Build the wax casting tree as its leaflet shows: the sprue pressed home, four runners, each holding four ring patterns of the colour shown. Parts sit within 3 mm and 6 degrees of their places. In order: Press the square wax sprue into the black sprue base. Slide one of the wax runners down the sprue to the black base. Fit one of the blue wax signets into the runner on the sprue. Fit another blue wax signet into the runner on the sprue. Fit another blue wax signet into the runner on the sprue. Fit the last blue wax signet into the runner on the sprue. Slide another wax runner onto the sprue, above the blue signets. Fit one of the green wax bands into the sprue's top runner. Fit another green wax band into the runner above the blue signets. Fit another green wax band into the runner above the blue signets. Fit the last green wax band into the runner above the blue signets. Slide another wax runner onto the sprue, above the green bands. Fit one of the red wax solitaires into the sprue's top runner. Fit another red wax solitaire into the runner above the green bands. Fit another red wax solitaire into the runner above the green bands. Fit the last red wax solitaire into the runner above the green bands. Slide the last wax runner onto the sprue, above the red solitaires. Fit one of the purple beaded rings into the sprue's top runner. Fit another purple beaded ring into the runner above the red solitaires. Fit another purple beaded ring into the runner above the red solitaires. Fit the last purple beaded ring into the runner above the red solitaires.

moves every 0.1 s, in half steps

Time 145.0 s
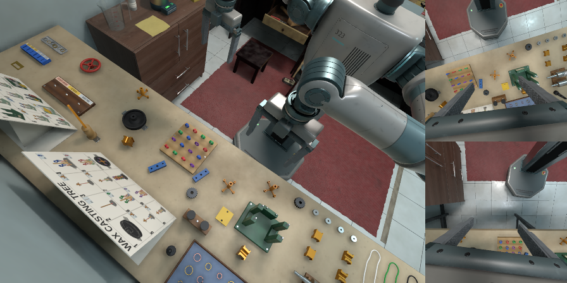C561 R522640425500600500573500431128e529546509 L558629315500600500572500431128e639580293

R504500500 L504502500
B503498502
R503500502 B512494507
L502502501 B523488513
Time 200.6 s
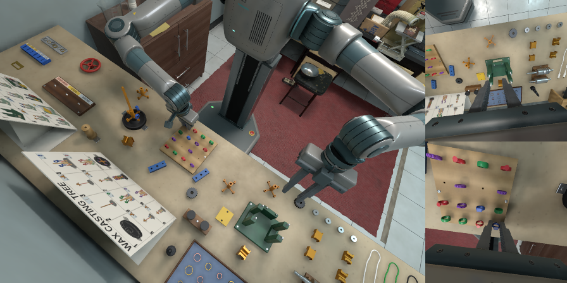C561 R497703375513597519419499558021e435632430 L578644285485597479581500442035e668596334

hold
R500496503
R500474503
R500448503
R494424500
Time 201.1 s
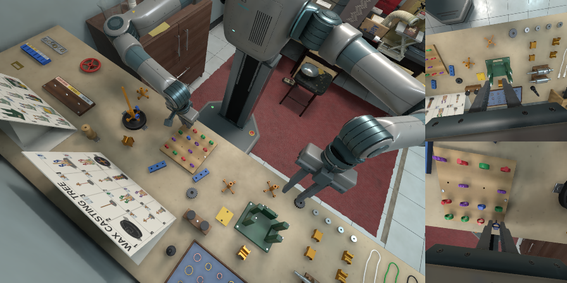C561 R497698375513597518419500558021e435630429 L578644285485597479581500442035e668596334

R483418499
R452432488
R420456477
R388478465
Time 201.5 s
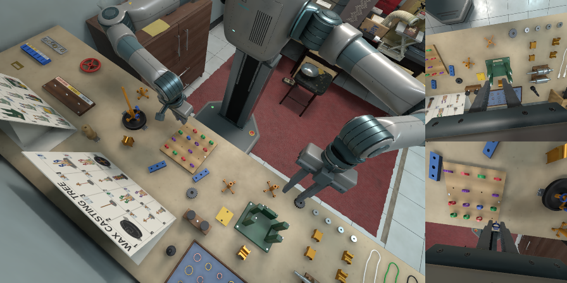C561 R489688372513597519419500558021e432623430 L578644285485597479581500442035e668596334

R367490458
R354496455
R352498455
R350500457
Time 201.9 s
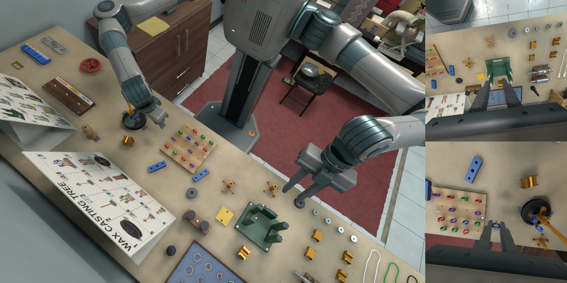C561 R466687364514597519419500558021e429620434 L578644285485597479581500442035e668596334

R348500466
R351502494
R356502527
R374506559
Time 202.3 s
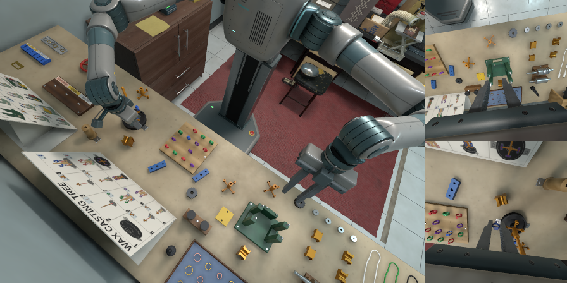C561 R443687363513597519419500558021e426617437 L578644285485597479581500442035e668596334

R397508575
R437516575
R471522565
R495520543
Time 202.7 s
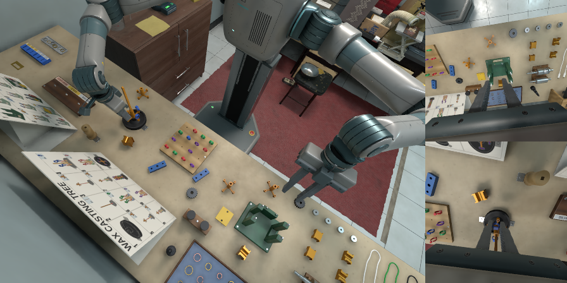C561 R432690374513598518419500558021e420618449 L578644286485597479581500442035e668596334

R501512524
hold
hold
hold
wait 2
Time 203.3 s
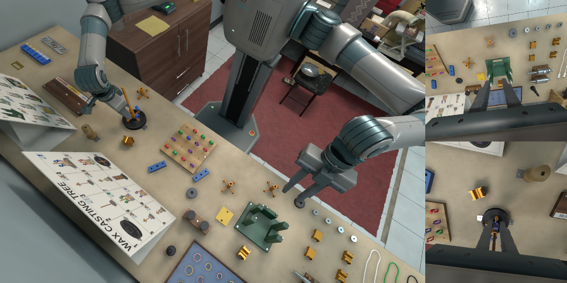C561 R433691376513597519419500558021e419618451 L578644285485597479581500442035e668596334

R499506502
R498510499500500503500
R498512499
R500510500
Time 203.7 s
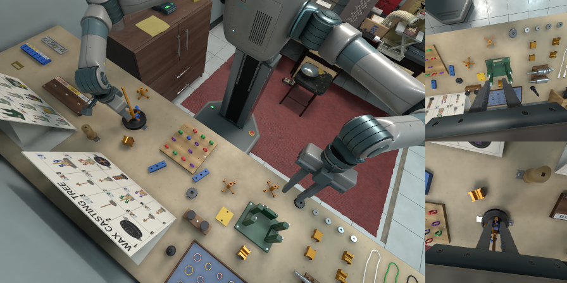C561 R432692375512597519419499558021e419619450 L578644285485597479581500442035e668596334

R500508503
hold
R502506504
R500506503
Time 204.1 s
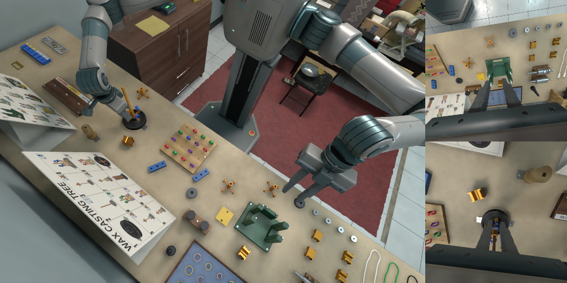C561 R432693375511598519419498558021e419619450 L578644285485597479581500442035e668596334

R500508503
R500508503
R500510503
R500510503
